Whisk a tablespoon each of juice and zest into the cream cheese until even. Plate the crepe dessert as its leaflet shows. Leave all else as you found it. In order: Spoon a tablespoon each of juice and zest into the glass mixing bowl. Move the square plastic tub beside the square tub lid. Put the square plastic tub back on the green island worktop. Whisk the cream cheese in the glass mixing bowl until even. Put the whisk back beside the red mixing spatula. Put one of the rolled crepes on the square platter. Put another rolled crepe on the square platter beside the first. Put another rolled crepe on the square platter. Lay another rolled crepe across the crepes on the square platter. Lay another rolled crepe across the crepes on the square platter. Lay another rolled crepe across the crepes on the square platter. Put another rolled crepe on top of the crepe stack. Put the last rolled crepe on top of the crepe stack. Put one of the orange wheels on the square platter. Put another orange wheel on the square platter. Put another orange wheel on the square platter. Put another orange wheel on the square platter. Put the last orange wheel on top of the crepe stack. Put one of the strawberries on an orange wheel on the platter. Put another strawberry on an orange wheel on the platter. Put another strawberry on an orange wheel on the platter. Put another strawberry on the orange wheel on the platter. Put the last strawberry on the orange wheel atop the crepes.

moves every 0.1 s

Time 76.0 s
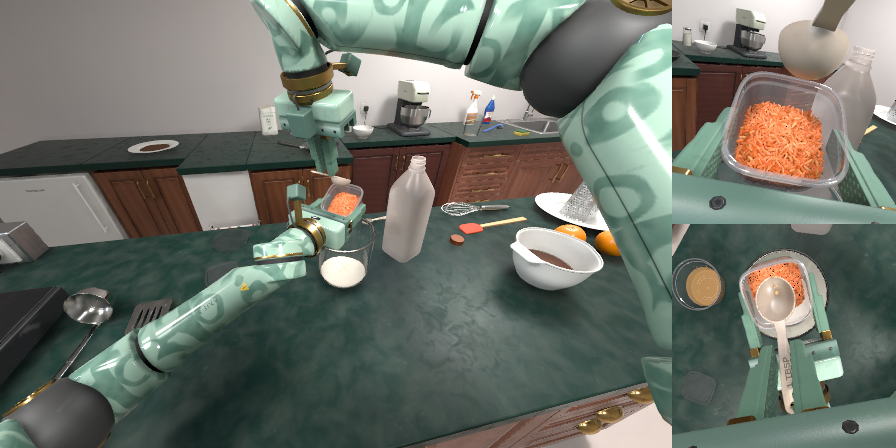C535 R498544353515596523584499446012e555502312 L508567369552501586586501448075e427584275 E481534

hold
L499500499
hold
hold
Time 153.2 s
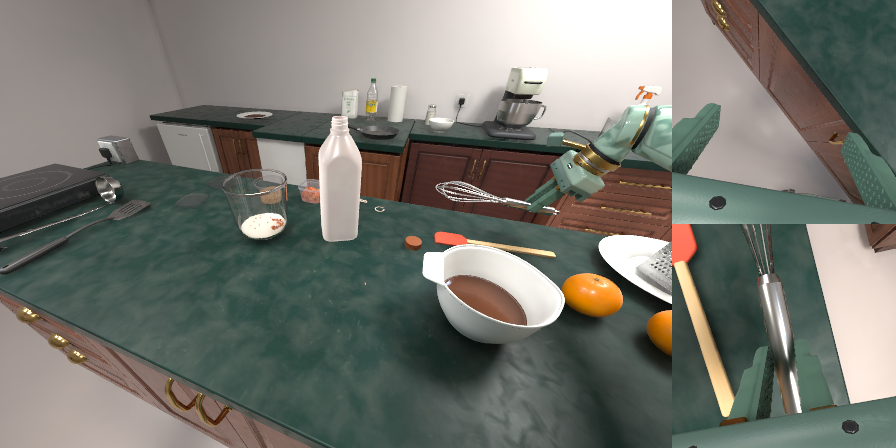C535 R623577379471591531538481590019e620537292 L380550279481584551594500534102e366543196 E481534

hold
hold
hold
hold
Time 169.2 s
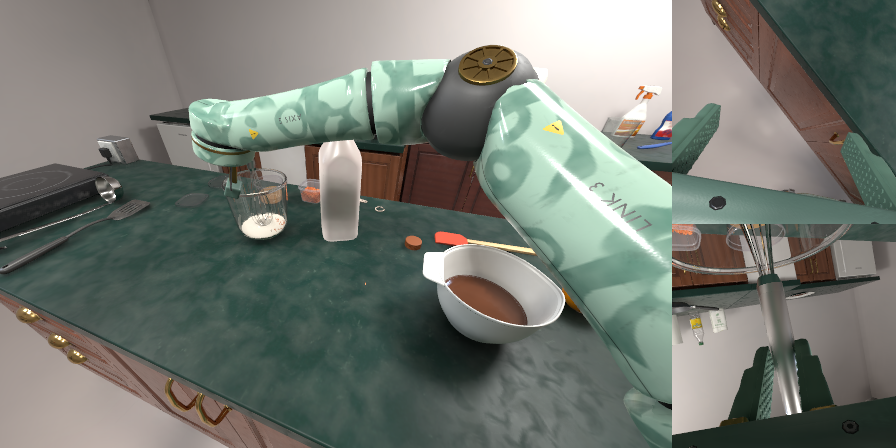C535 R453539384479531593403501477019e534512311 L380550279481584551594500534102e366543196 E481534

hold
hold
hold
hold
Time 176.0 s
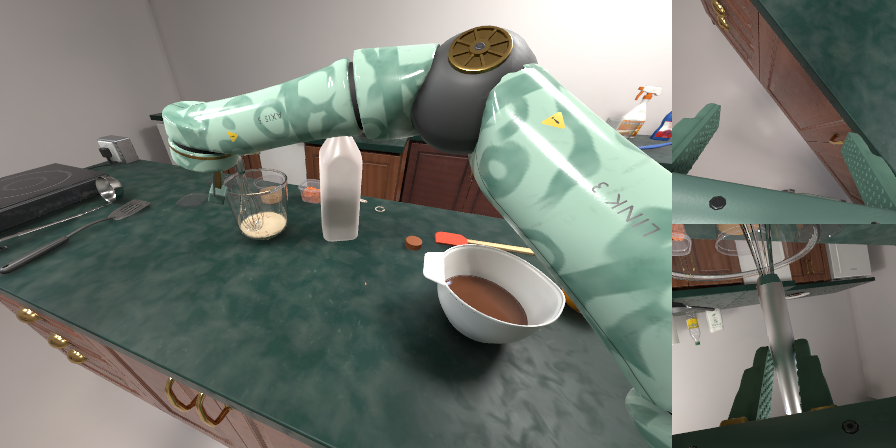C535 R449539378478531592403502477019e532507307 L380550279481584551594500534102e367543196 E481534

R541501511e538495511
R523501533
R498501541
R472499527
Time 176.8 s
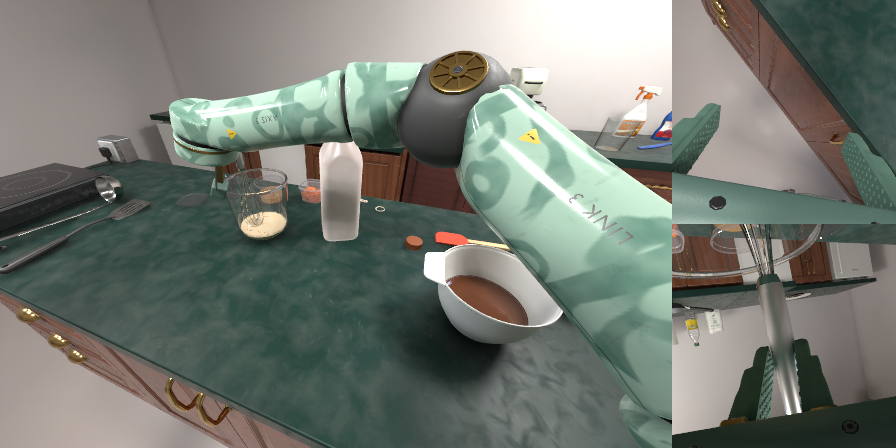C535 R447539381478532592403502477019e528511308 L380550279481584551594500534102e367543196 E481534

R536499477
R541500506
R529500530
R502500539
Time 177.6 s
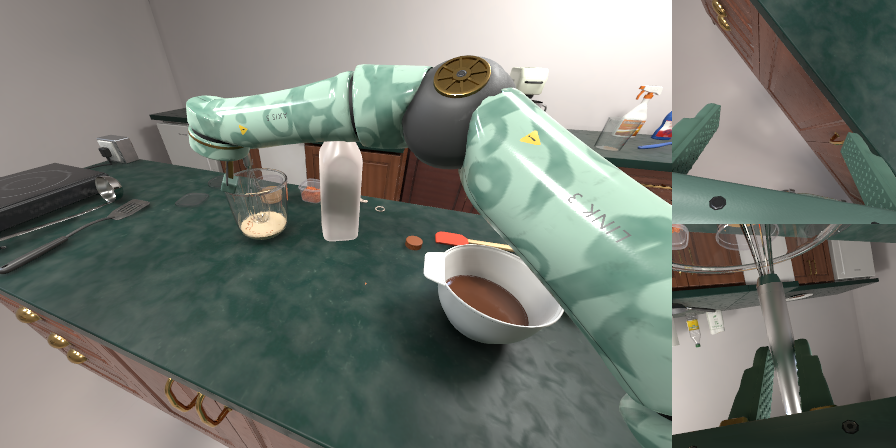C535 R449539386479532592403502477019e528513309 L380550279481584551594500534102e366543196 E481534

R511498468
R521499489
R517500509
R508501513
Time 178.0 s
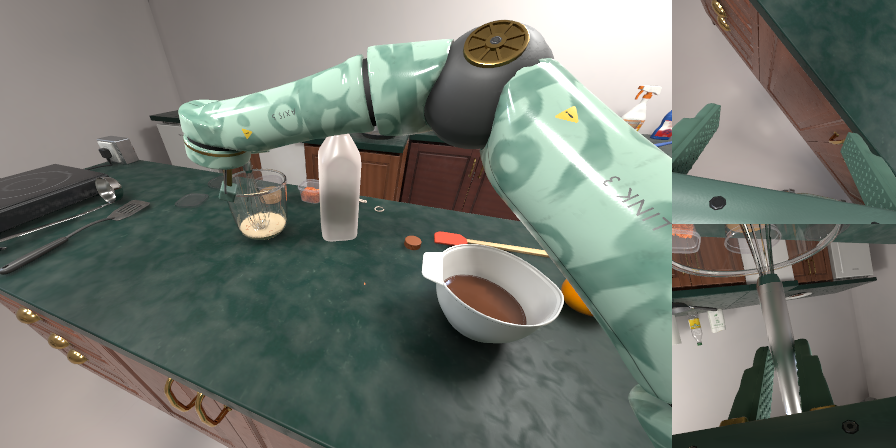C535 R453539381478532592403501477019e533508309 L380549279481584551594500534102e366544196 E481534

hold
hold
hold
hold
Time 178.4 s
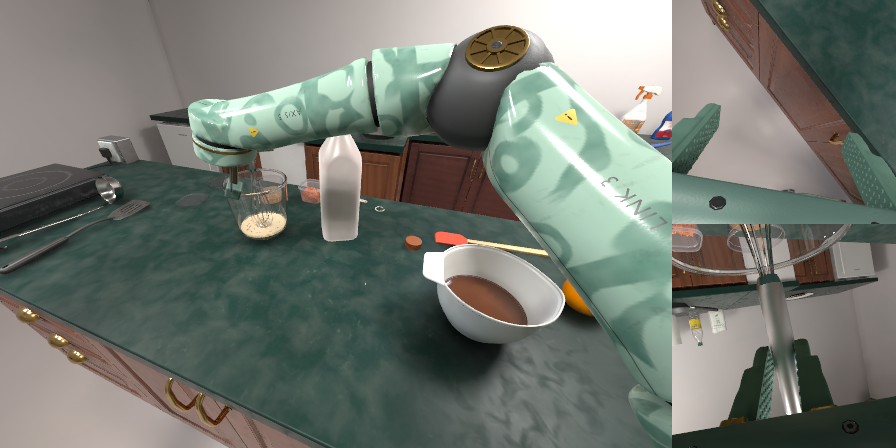C535 R454539383478532592403501477019e534509309 L380549279481584551594500534102e366543196 E481534

hold
hold
hold
hold
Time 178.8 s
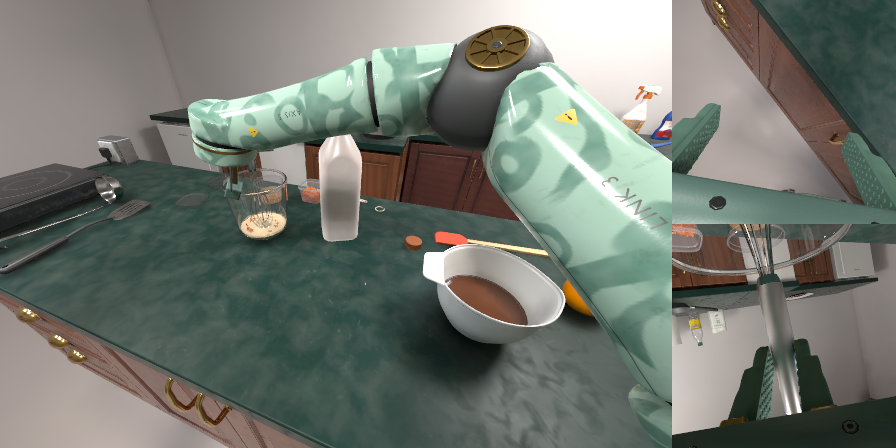C535 R454539383478532592403501477019e534509309 L380549279481584551594500534102e366543196 E481534

R509499507
R514499514
R498499518
R476499514
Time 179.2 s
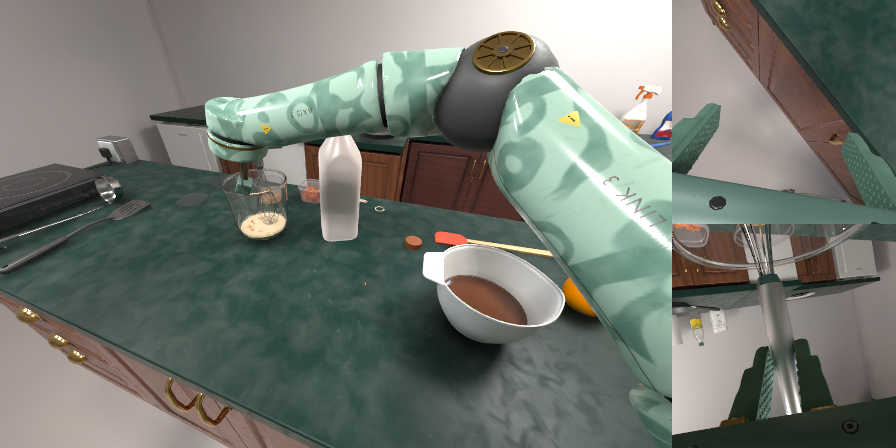C535 R456539388478532592403501477019e534510310 L380549279481584551594500534102e366543196 E481534

R468500491
R477499467
R505497459e510480495
R529498468
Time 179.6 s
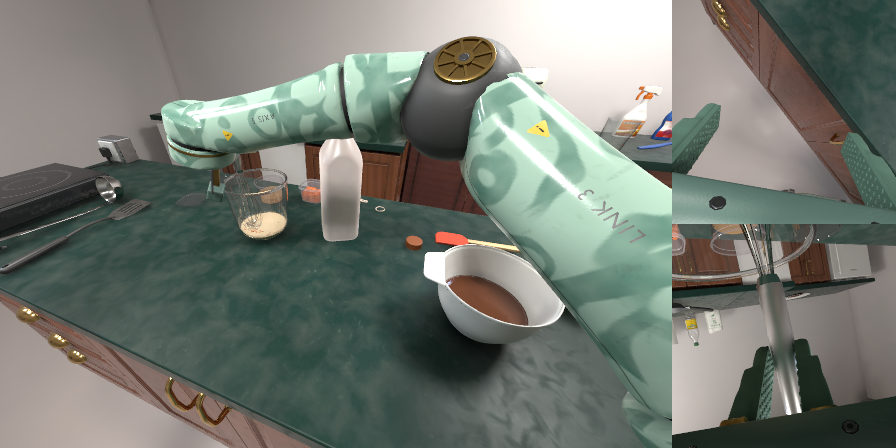C535 R448539379478531592403502477019e529509307 L380550279481584551594500534102e367544196 E481534

R540500496
R536502522499501500500
R513501538
R488500539
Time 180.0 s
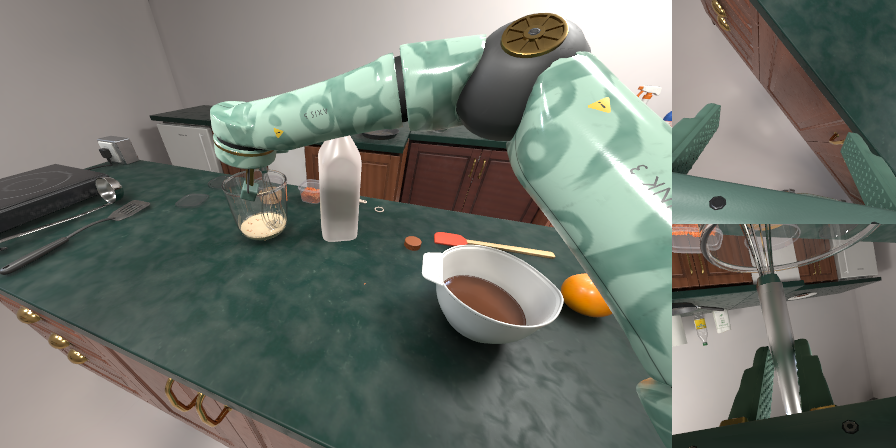C535 R460540384479532592403501477019e539508311 L380550280481584551594500534102e366544196 E481534

R466499518501500500500
R459498493
R473498468
R496498457
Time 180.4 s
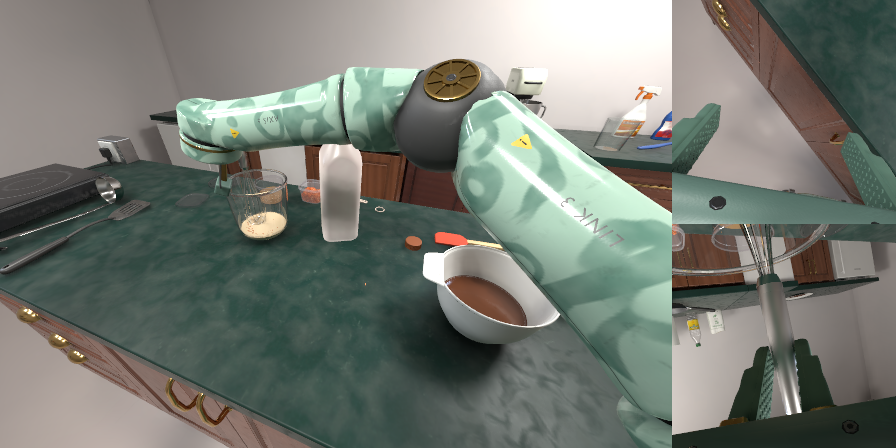C535 R448540387479532592403501477019e527513308 L380550280481584551594500534102e366544196 E481534

R524498468
R540499489
R537500516
R521501536
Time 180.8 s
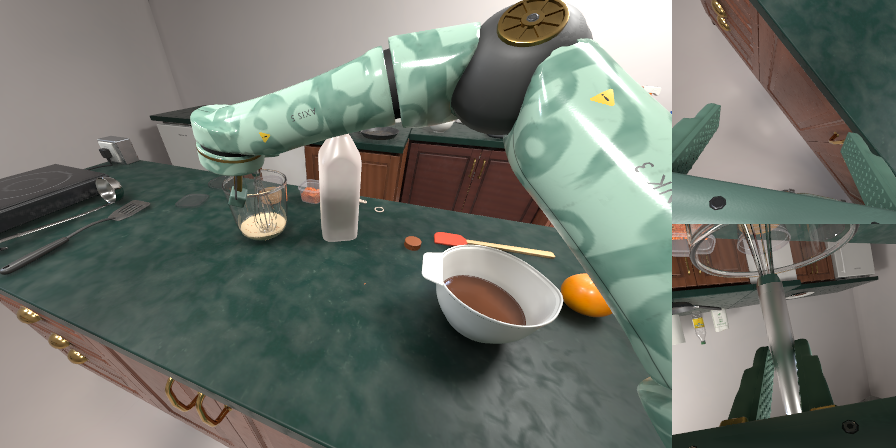C535 R459539379478531592403501477019e539505309 L380550280481584551594500534102e366544196 E481534

R492500539
R469499526
R460499497
R467498472
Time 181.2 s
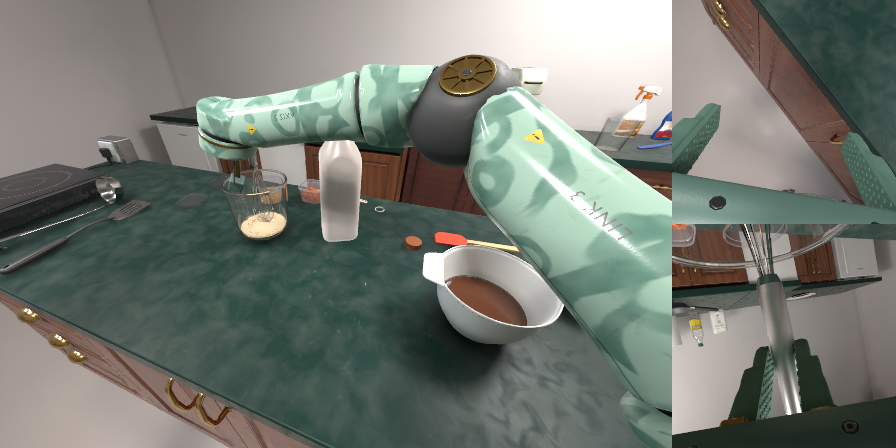C535 R451540389479532592403501478019e529513309 L380550280481584551594500534102e366543196 E481534

R492498459
R520498463e525476498
R538499486
R541500511
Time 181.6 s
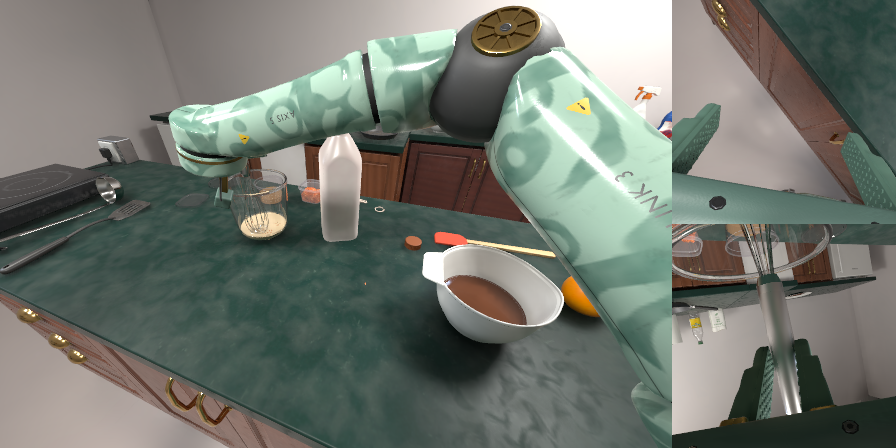C535 R454539376478531593403501477019e535506308 L380550280481584551594500534102e366544196 E481534

R522501533
R498500540
R473500528
R459499505
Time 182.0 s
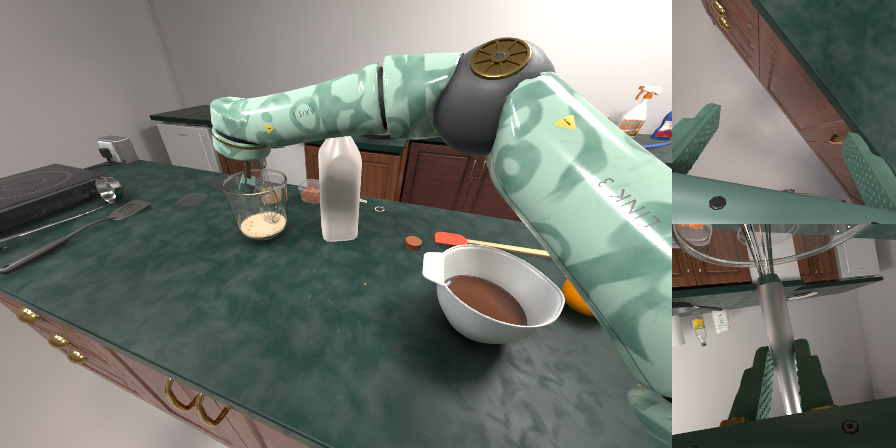C535 R456540389479532592403501478019e534511311 L380550279481584551594500534102e366543196 E481534

R466498477
R486498459
R515498462
R536499478
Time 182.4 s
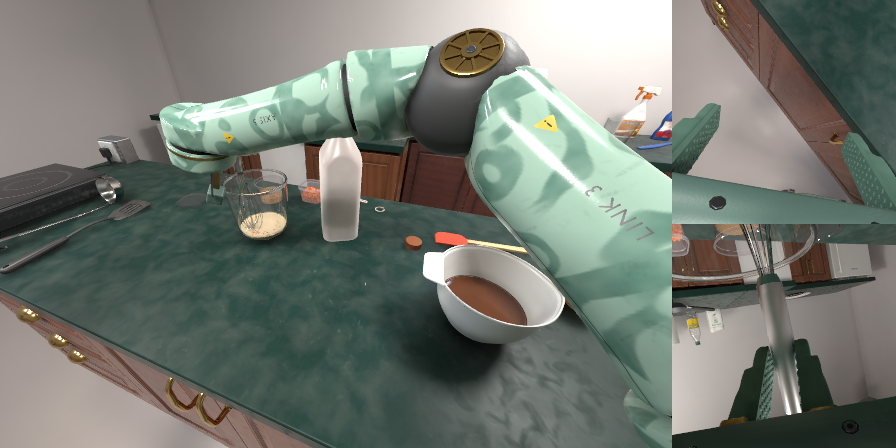C535 R450539378479531593403501477019e530508307 L380550280481584551594500534102e366544196 E481534

R539500507
R529501530
R503500539
R477499532
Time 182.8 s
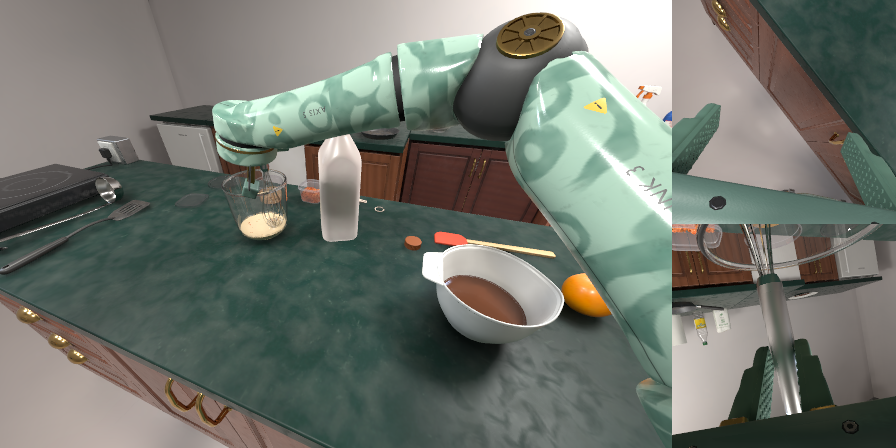C535 R460540386479532592403501477019e538508310 L380550279481584551594500534102e366543196 E481534

R461499508
R461499482
R482498463
R508497458
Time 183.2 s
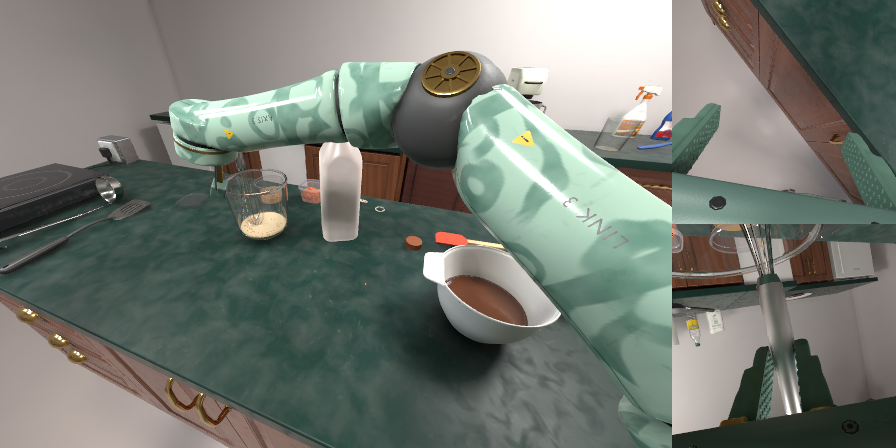C535 R447540383479532593403501477019e527511307 L380550279481584551594500534102e367543196 E481534

R533499475
R543500499e540487508
R531501526
R510500540
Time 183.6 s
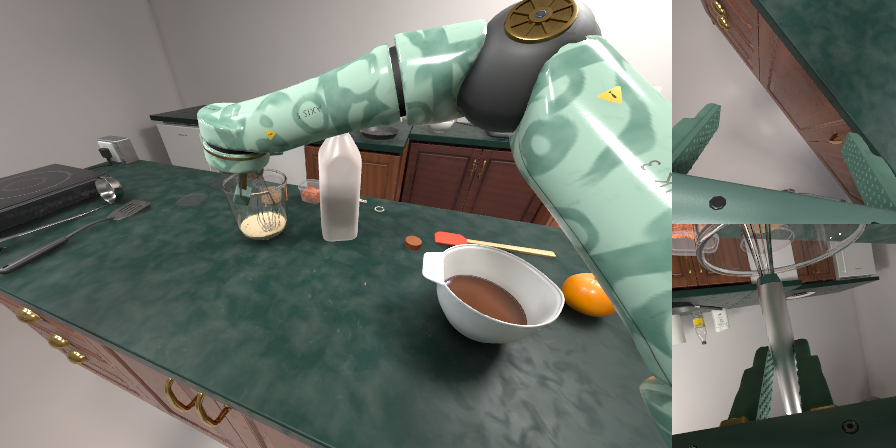C535 R459539378478531592403501477019e539505309 L380550279481584551594500534102e366544196 E481534

R482499534
R463499515
R462498487
R476498465
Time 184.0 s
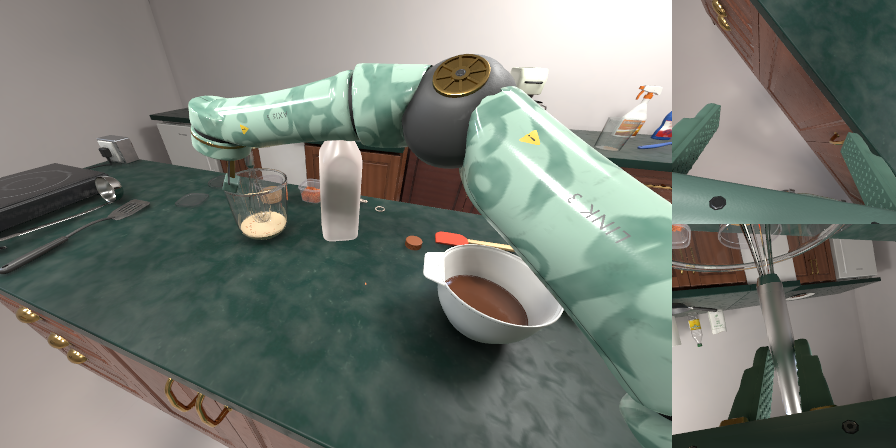C535 R449539387479532592403501478019e528513308 L380550279481584551594500534102e367543196 E481534

R504498460
R528499469
R540500496
R536501521
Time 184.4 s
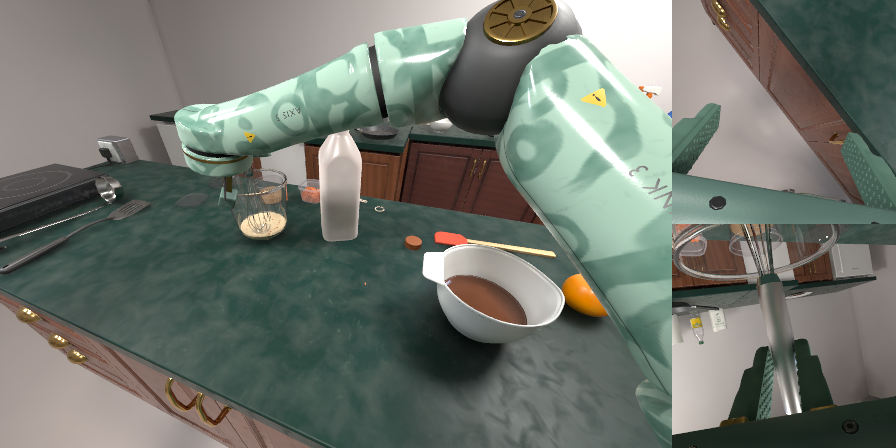C535 R454539376478531593403501477019e536504307 L380549279481584551594500534102e366544196 E481534

R513501537
R487500538
R466499519
R459498493
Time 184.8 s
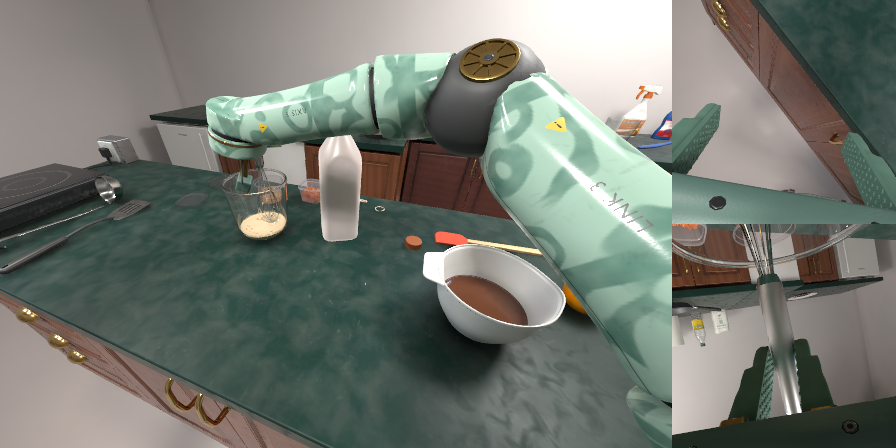C535 R456539389479532592403501478019e532511310 L380549279481584551594500534102e366543196 E481534

R474497469
R497498458
R524499468
R540500488
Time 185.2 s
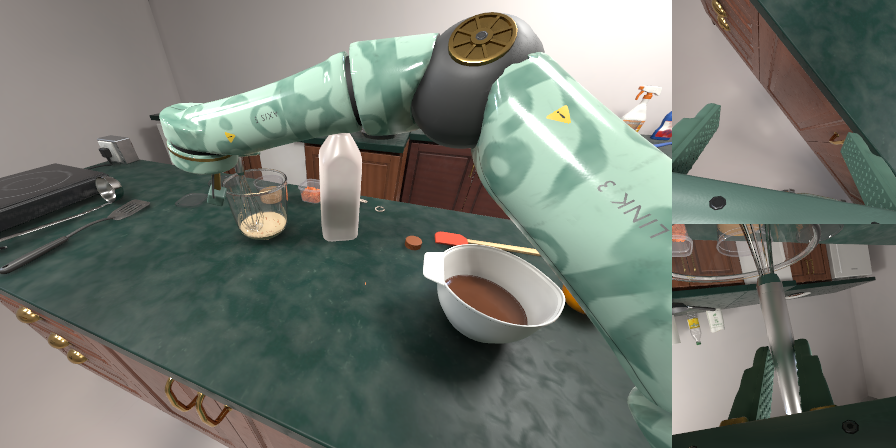C535 R451539377479531593403501477019e531506306 L380550279481584551594500534102e366544196 E481534

R537500516e534496511
R520500536e516513514
R492500538
R469500526
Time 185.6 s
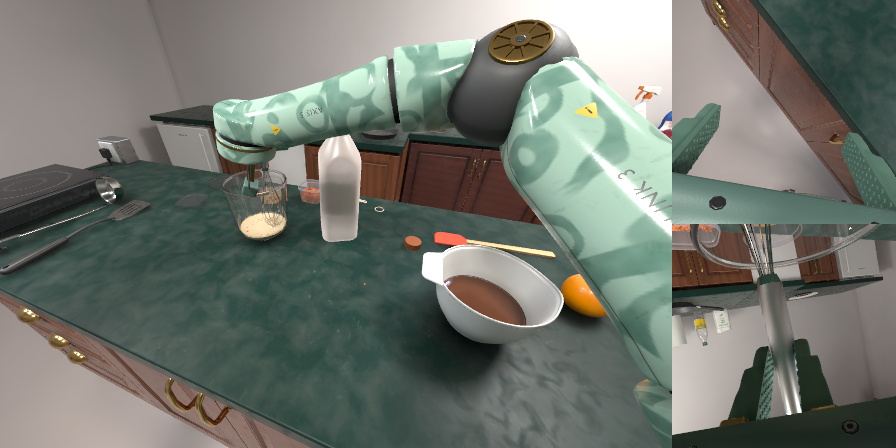C535 R459540387479532592403501477019e537509310 L380550280481584551594500534102e366544196 E481534

R460499497
R467498473
R493497459
R519498462
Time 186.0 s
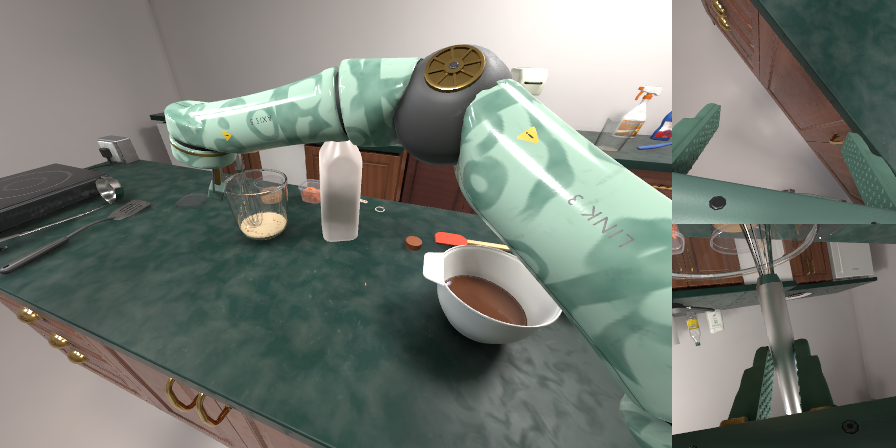C535 R447540381479531593403501477019e527510307 L380550280481584551594500534102e367544196 E481534

R538499485
R540500511
R523501533
R499501540
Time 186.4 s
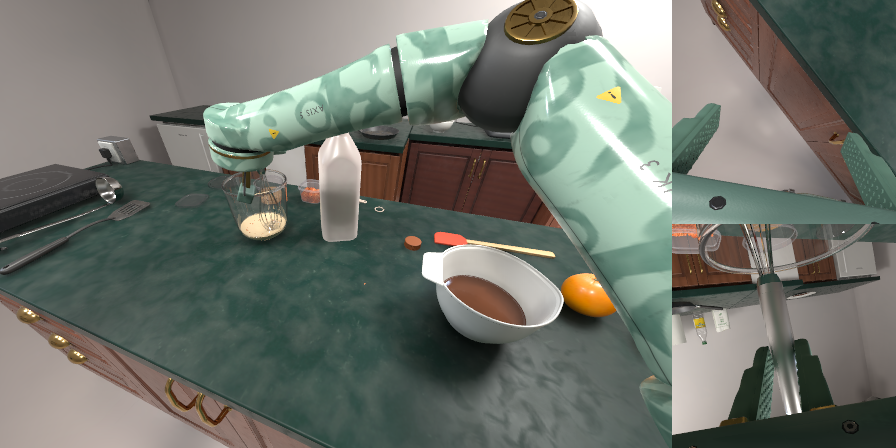C535 R460540382479532592403501477019e539505309 L380550280481584551594500534102e366544196 E481534

R477499524
R467498500
R482498484
R503499480
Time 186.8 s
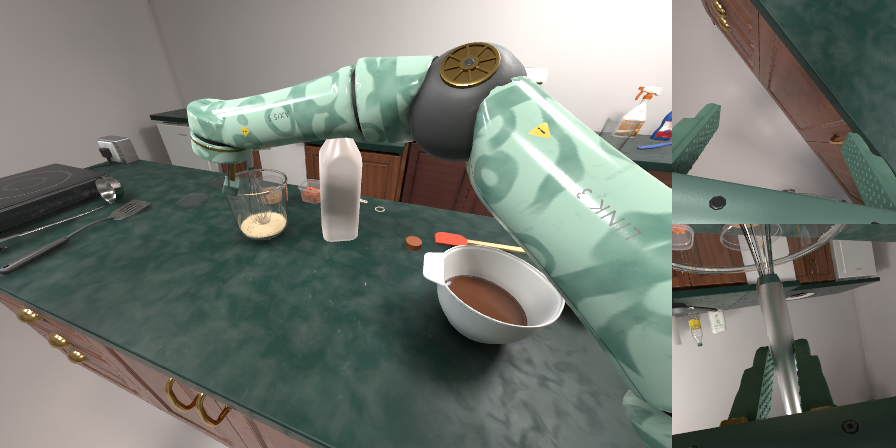C535 R452540386479532592403502477019e530510309 L380550280481584551594500534102e367544196 E481534

R511498488
hold
R500500499
hold
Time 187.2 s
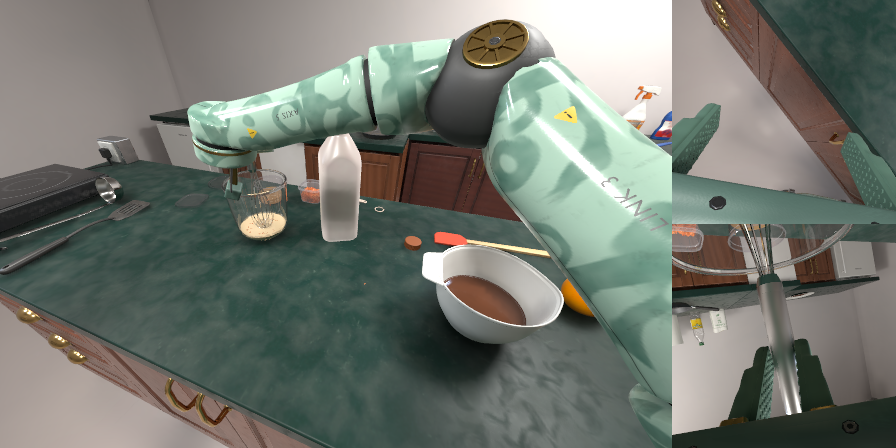C535 R454540383479532592403501477019e533508308 L380550280481584551594500534102e366544196 E481534

hold
hold
hold
R501499498
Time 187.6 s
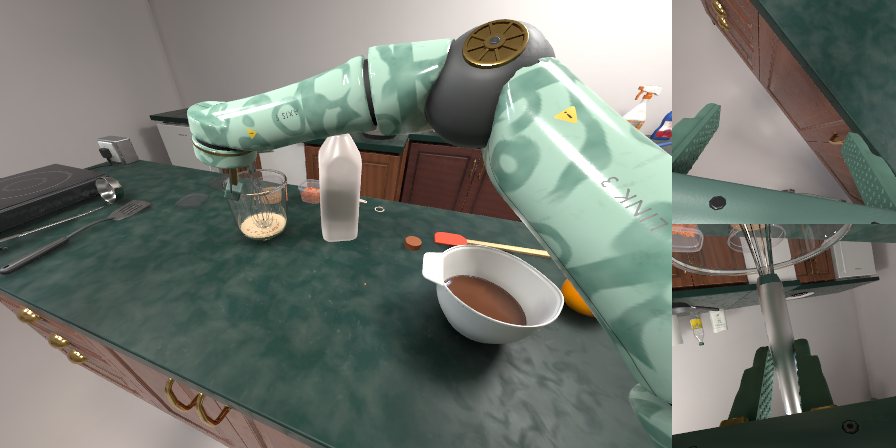C535 R454540383479532592403501477019e533508308 L380550280481584551594500534102e366544196 E481534

R504499489
R509499483
R518499497
R522499518
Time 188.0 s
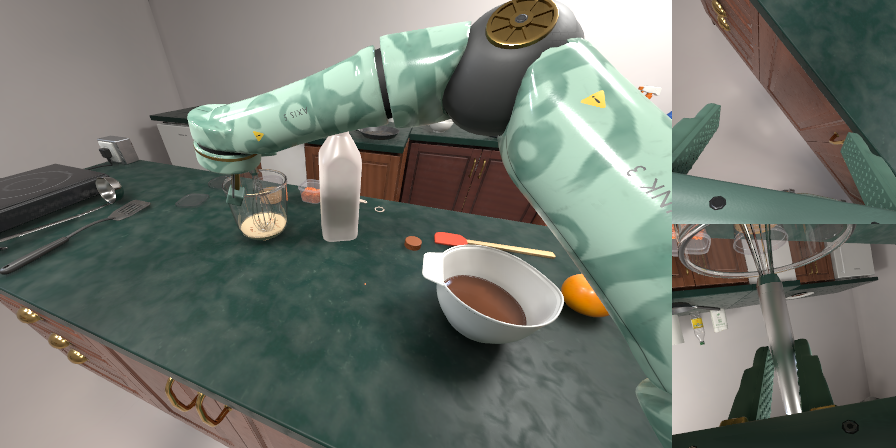C535 R456540378478531592403501477019e537505308 L380550280481584551594500534102e366544196 E481534

R504500532
R479500531
R461500508
R460498482
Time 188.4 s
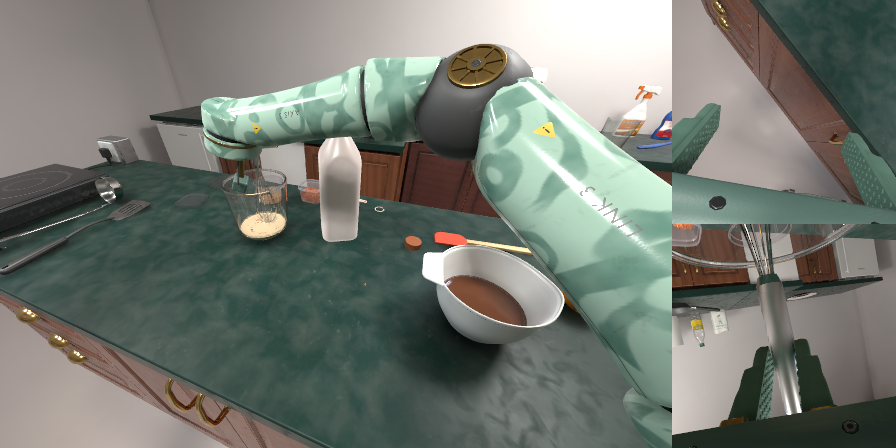C535 R452540389479532592403501477019e530512309 L380550279481584551594500534102e366543196 E481534

R482497463
R509498459
R533499476e534476501
R542500499e540487508
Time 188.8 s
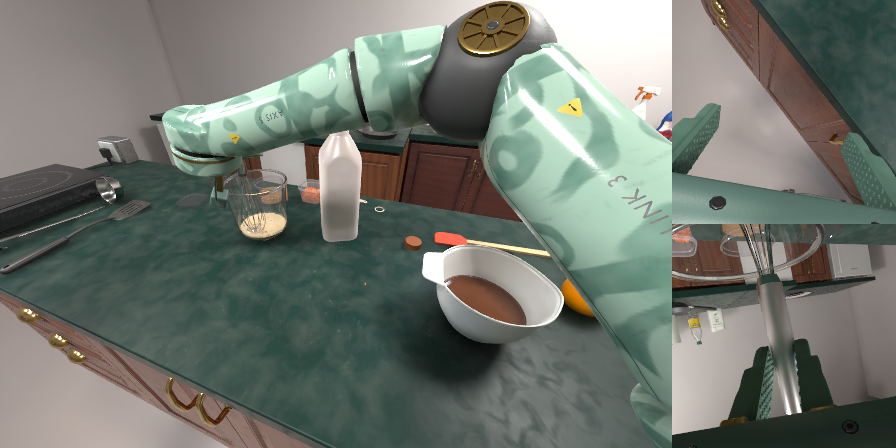C535 R452539376478531593403501477019e532505306 L380550280481584551594500534102e366544196 E481534

R531501526
R509501540
R482500535
R463499515
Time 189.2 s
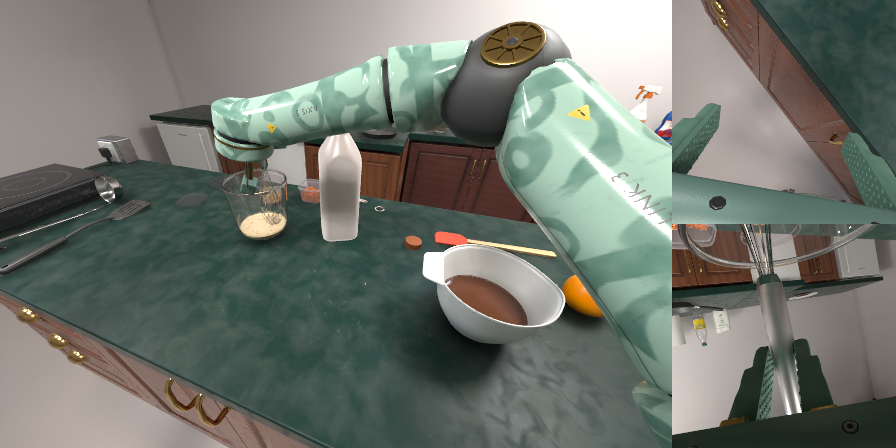C535 R457539388479532592403501477019e535509310 L380549279481584551594500534102e366543196 E481534

R462498487
R475498465
R503498459
R528499469
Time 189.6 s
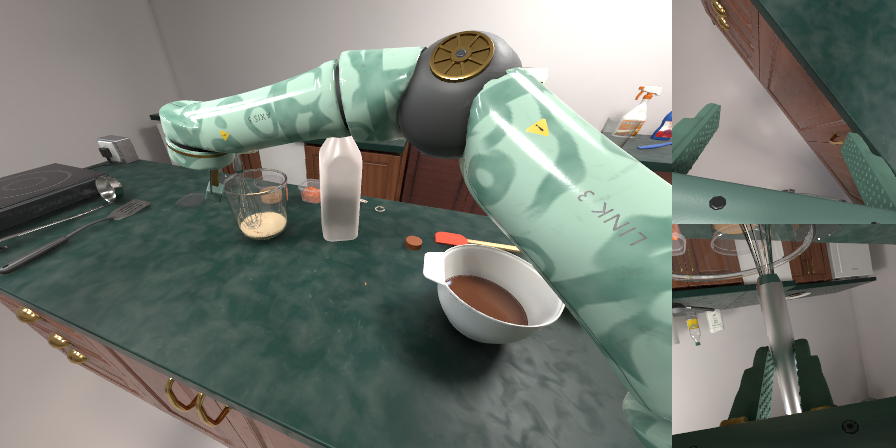C535 R447539381479531593403501477019e528508306 L380550279481584551594500534102e366543196 E481534

R541500495
R537500521
R514501538
R487500539
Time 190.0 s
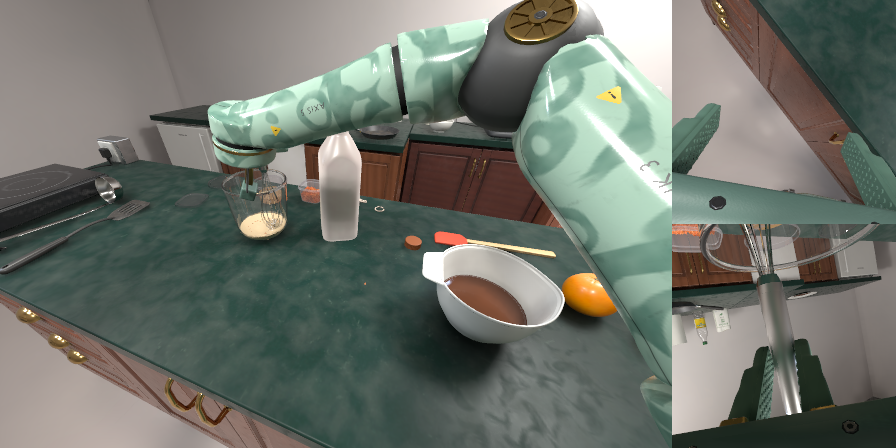C535 R460539384479532592403501477019e538506309 L380549279481584551594500534102e366543196 E481534

R465499518
R459498493
R474498469
R496498457
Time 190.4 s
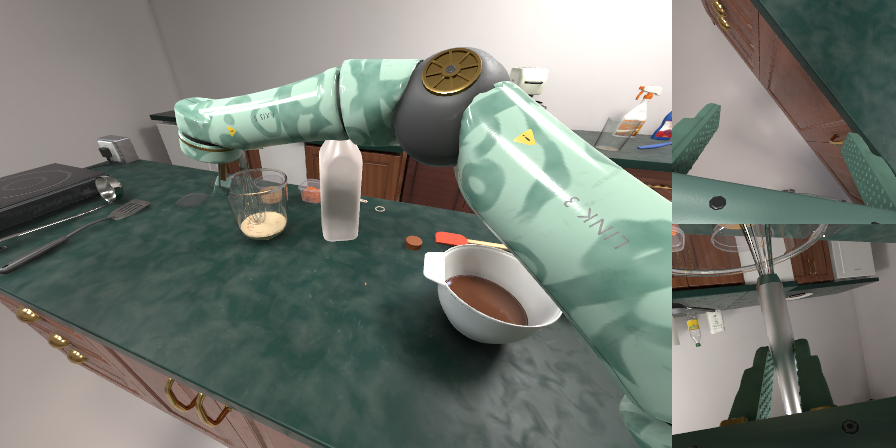C535 R448539384479532592403501477019e526511307 L380550279481584551594500534102e367543196 E481534

R524498467
R540500488
R537501517
R520501536
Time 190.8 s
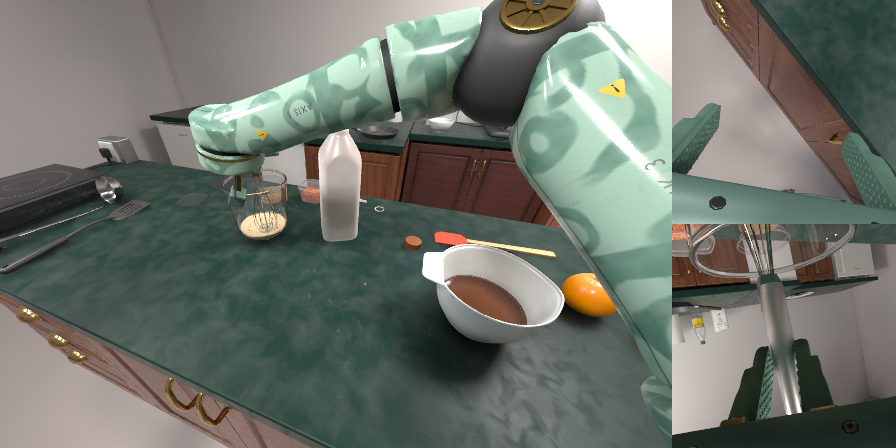C535 R459539378478531592403501477019e537503307 L380549279481584551594500534102e366544196 E481534

R492500538
R469499526
R460499497
R467498472
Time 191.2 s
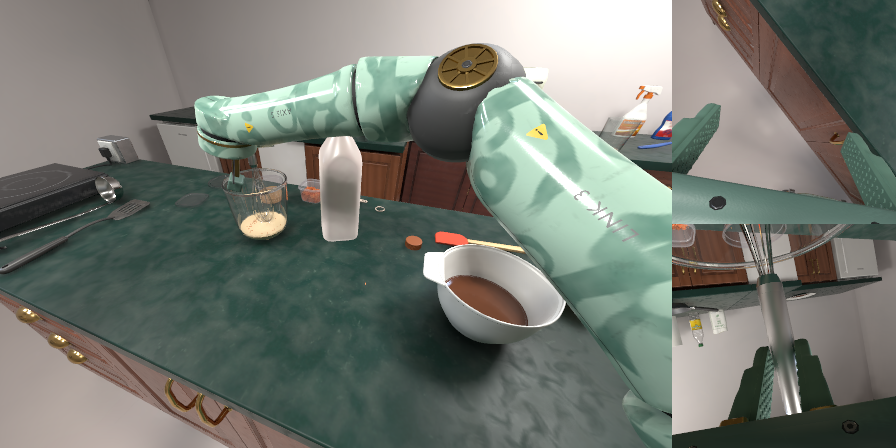C535 R453539390479532592403501478019e528511308 L380550279481584551594500534102e366543196 E481534

R493498459
R520498463e524475497
R538499486
R540500511499500500500
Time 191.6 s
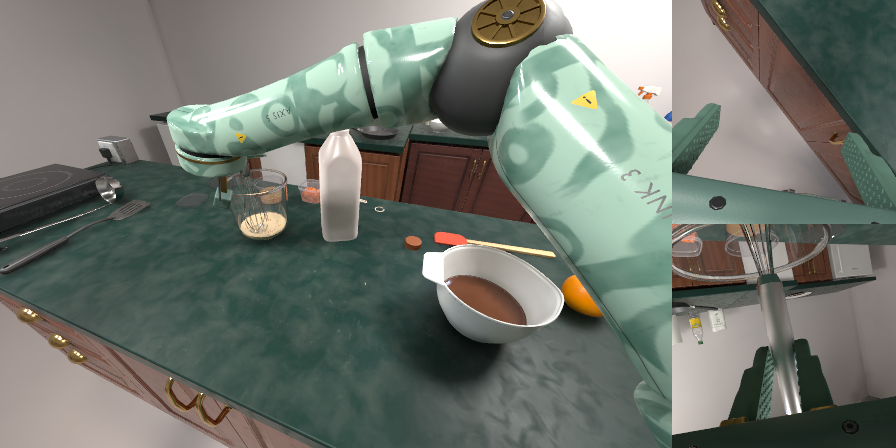C535 R454539376478531593403501477019e534504306 L380550280481584551594500534102e366544196 E481534

R523501533
R498500541
R472500527
R459499505
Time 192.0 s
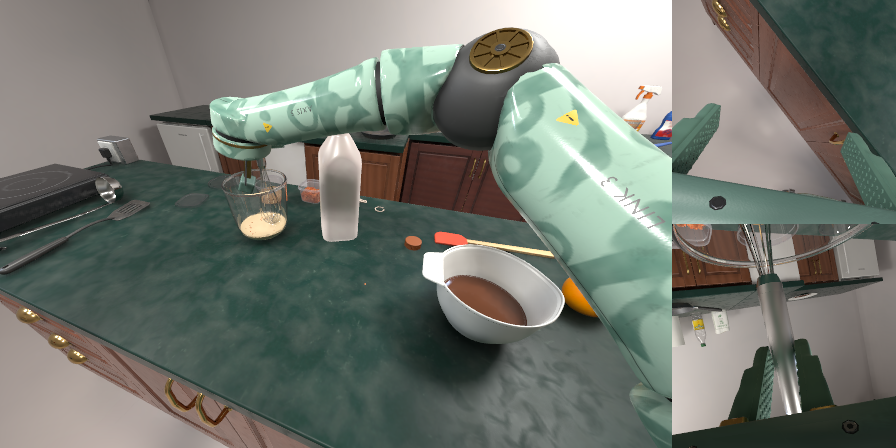C535 R456540389479533592403501477019e533510309 L380550279481584551594500534102e366543196 E481534

R466498477
R485498459
R514498461
R536499478
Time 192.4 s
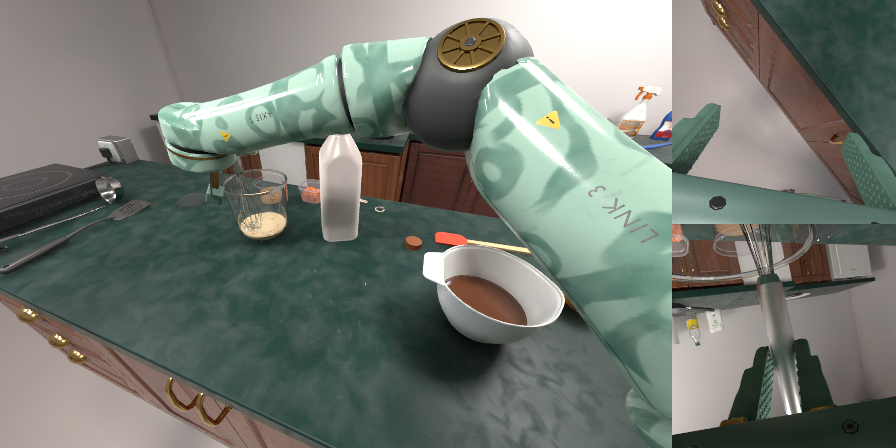C535 R449539378478531592403501477019e529506306 L380550280481584551594500534102e366544196 E481534

R540500507
R530501530
R503501539
R477500534
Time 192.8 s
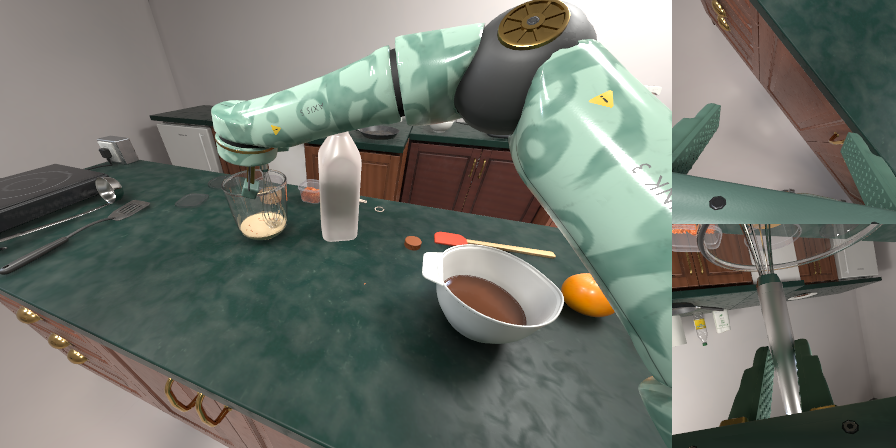C535 R460540386479532592403501477019e537506309 L380550279481584551594500534102e366543196 E481534

R461498508
R462498482
R482497462
R508498459
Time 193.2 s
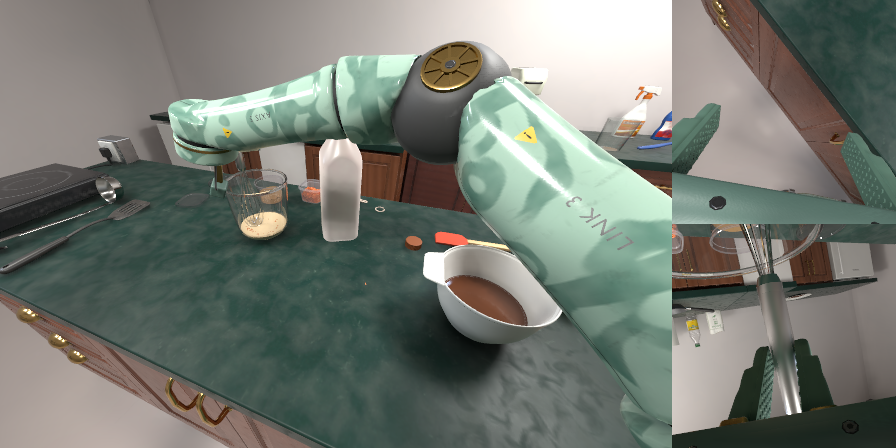C535 R447540382479532592403501477019e526509306 L380550279481584551594500534102e367544196 E481534

R532499476
R542500500
R532500525
R510500540
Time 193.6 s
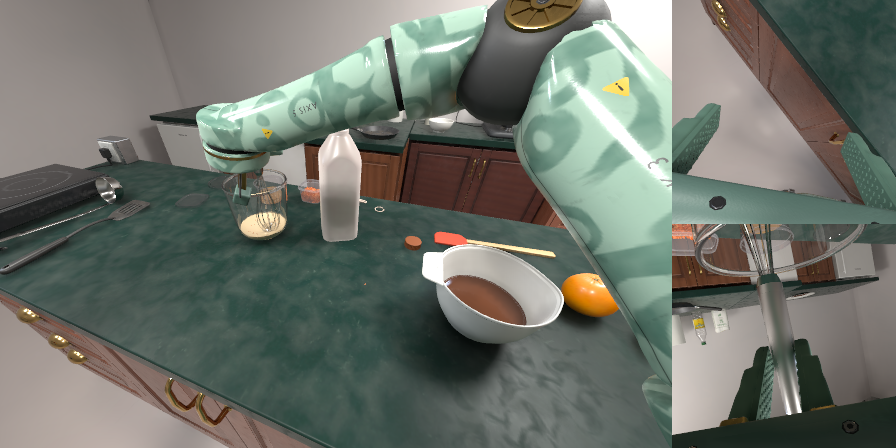C535 R459539380478532592403501477019e538503307 L380550280481584551594500534102e366544196 E481534

R482500535
R462500516
R462498486
R476498464
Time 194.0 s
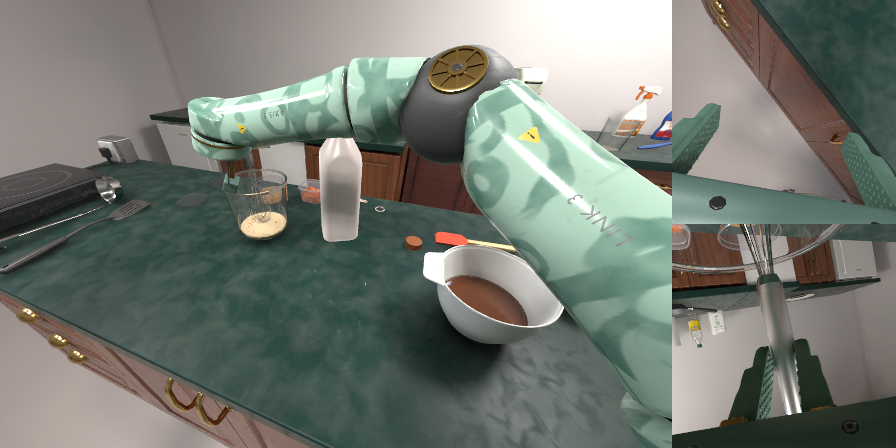C535 R449540387479532592403501477019e527511307 L380550279481584551594500534102e367543196 E481534

R504497460
R528499470e530475499
R540500496
R537500521
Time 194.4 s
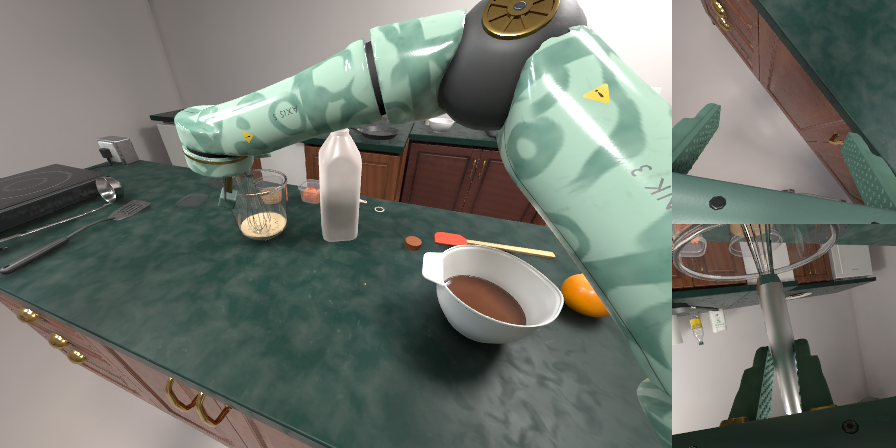C535 R456540377478531592403501477019e535503306 L380550280481584551594500534102e366544196 E481534

R513500537
R487500539
R465500518
R459499493
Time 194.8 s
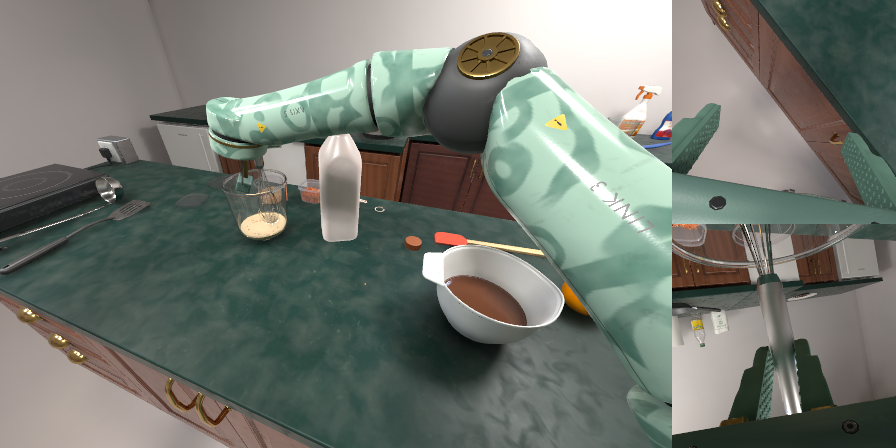C535 R454540389479533592403501477019e531510309 L380550279481584551594500534102e366543196 E481534

R473498468
R497498458
R524498468
R540499488
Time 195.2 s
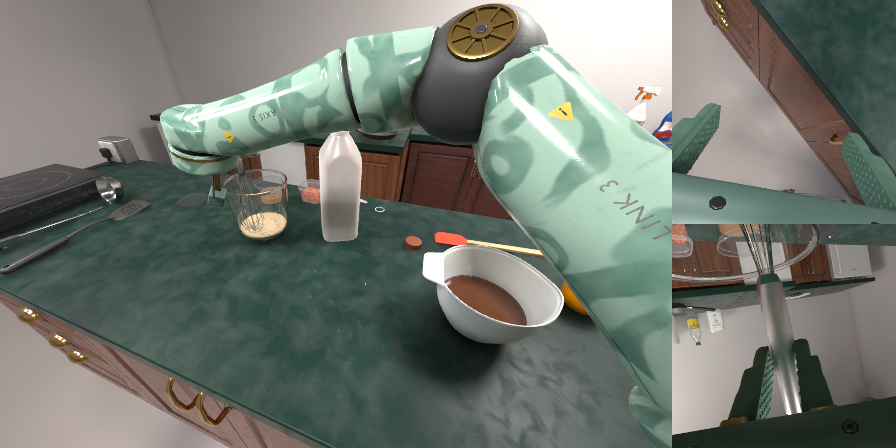C535 R451540377478531592403501477019e530505305 L380550280481584551594500534102e366544196 E481534

R531500514
R513500530
R492501521
R482499502
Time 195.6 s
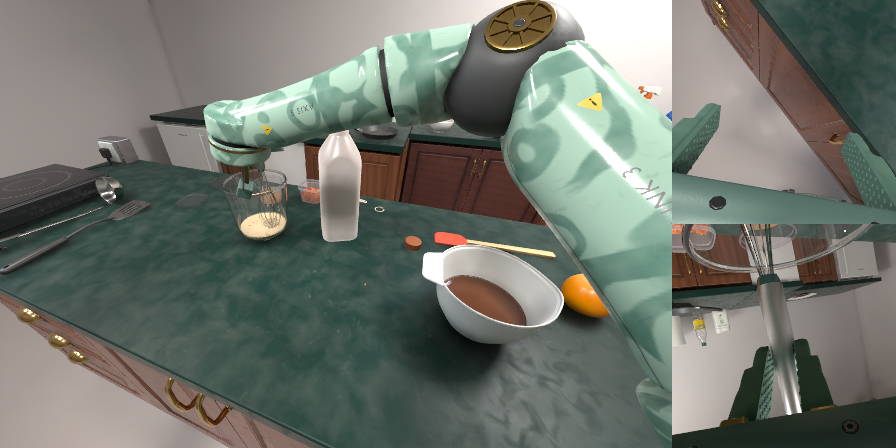C535 R457540384479532592403501477019e535506308 L380550279481584551594500534102e366543195 E481534

R485498493
hold
hold
hold
